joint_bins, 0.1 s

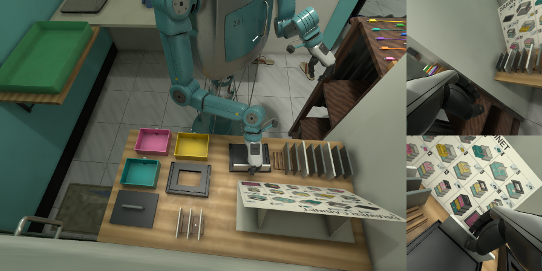R joints 13 13 -24 94 -21 -81 64, 463 -251 67, 1 -5 -100, 77 -64 4, 16, tips 15 31 124, 21 62 125, 4 62 126. L joints 12 12 -35 133 -19 -106 41, 390 152 227, 8 7 -99, -96 -25 -9, 16, tips 15 -31 124, 21 -62 125, 4 -62 125. Torso joints 419. Base. Camera 601 -555 878, -40 26 -88, 63 77 -6

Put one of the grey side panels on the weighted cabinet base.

128 128 128 130 128 126 127 44 128 128 128 128 128 128 128 128 128 128 128 128 128 128 128 128 43 128 128 128 128 128 128 128 128 128 128 128 128 128
